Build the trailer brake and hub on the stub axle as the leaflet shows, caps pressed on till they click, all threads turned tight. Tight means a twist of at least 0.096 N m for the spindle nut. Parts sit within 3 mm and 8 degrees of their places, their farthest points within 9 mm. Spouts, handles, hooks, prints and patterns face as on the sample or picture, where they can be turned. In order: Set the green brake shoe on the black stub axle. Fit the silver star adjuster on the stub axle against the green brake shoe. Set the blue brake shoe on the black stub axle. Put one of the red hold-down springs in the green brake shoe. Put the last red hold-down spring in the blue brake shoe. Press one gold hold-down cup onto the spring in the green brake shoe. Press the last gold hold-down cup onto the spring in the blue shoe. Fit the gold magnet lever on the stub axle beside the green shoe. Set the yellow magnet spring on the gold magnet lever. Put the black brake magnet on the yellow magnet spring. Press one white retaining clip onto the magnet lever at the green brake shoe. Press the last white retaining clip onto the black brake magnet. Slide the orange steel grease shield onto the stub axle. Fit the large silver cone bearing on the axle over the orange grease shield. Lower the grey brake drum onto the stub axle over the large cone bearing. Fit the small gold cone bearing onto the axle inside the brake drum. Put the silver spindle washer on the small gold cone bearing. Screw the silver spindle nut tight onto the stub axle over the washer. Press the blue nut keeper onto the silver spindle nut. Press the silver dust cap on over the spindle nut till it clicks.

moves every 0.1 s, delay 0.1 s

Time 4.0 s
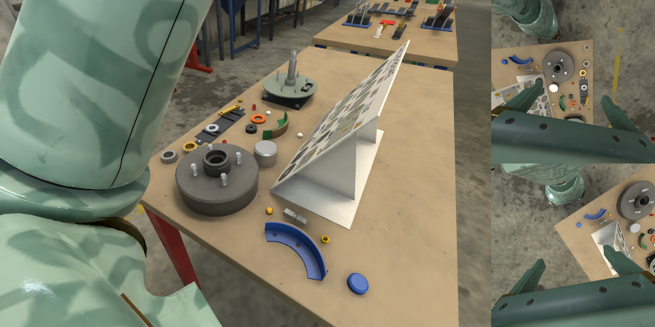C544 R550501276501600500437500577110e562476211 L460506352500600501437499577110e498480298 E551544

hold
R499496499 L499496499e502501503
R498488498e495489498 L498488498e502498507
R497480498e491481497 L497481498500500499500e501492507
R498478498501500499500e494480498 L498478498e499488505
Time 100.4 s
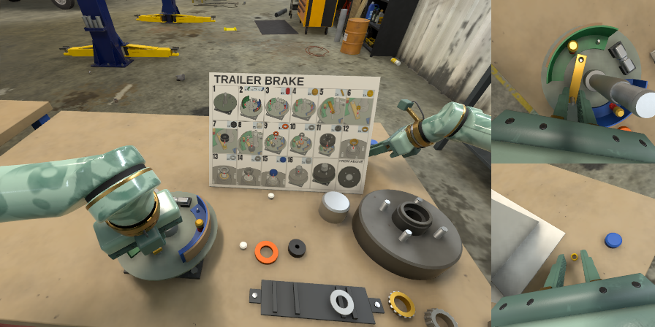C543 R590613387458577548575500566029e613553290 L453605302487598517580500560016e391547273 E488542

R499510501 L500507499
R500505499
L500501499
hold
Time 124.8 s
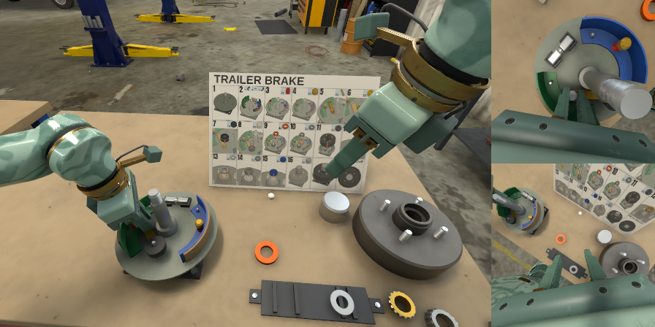C543 R531554307477594526574500567042e613523288 L445604315516598508544500410016e382540264 E488542

R498505503500502500500 L500493499500500500500
R496512508499505499500 L499486499500499500500
R493522514498508498500 L493475500500495500500
R491530519498512498500 L485467501500490500500
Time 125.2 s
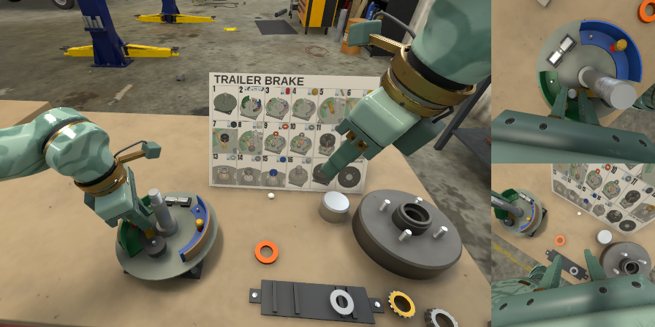C543 R529558310479594526578500563042e610524291 L445600315515598508545500411022e381537264 E488542

R490535523498515498500 L471470501500486500500
R488538526498516498489 L459477501500485500500
R487539527498517498500e479510519 L451486502499484500500
R488539527497517499500e477513518 L450492503499484500500
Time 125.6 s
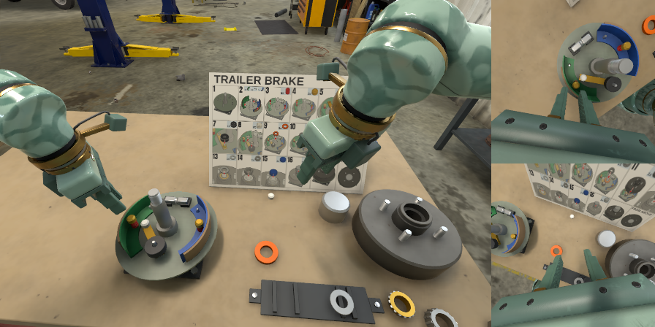C543 R524574321488596525590500544031e601529300 L430587316514598512563500422022e374533254 E488542

R488539526497517499500 L453498502500486500500
R488540526498517499500 L458502502500487501500
R488539527498516499500 L471507501500490501500
R489539527497516499500 L485509501500494500500
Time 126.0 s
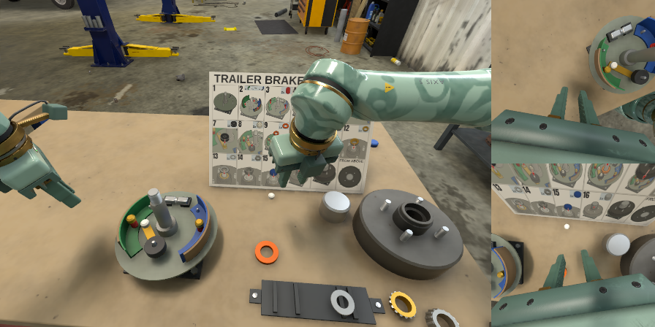C543 R519592333496597522598500519031e591537307 L411587316511598514578500438022e369534246 E488542

R490537525498516500500 L495506500500497500500
R490533521498514500500 L499502499
R492523516499510500500 L500500499
R495514510500506500500
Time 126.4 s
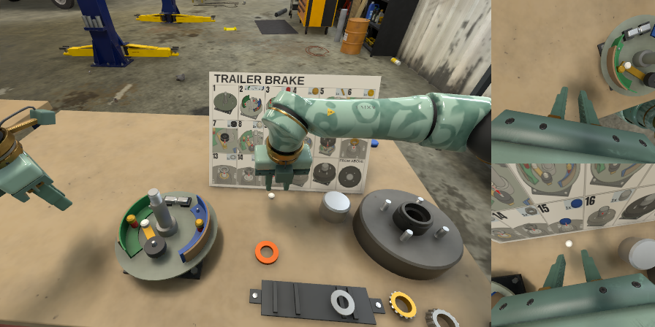C543 R514607343501598518600499498031e581545311 L408589316511598514581500441022e369535245 E488542

R498507505500503501500
hold
hold
hold
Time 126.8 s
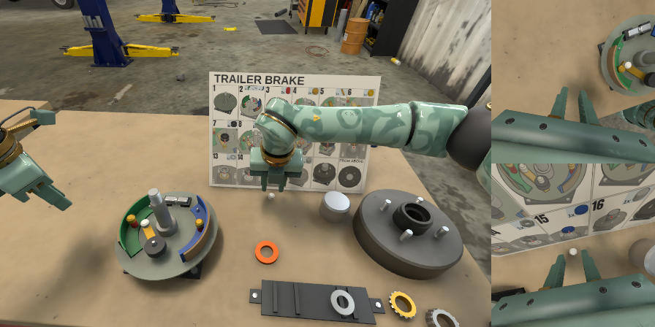C543 R513610345501598517600500493031e580546311 L408589316511598514581500441022e369535245 E488542

hold
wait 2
R500504501
R500509503
R501512503
